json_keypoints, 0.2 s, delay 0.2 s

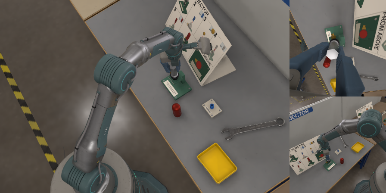R 514 387 182, 0 0 -100, 97 -25 0, 26. Base. Camera 347 -415 1680, -1 43 -90, 94 -31 -16
{"arm": {"points": [513.6, 386.4, 301.7, 491.4, 392.9, 181.6, 536.3, 381.1, 181.7]}, "base": [0.0, 0.0, 0.000]}

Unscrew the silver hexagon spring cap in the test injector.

{"arm": {"points": [511.1, 397.2, 302.1, 496.2, 387.8, 182.0, 527.9, 406.0, 182.2]}, "base": [0.1, 0.0, 0.000]}
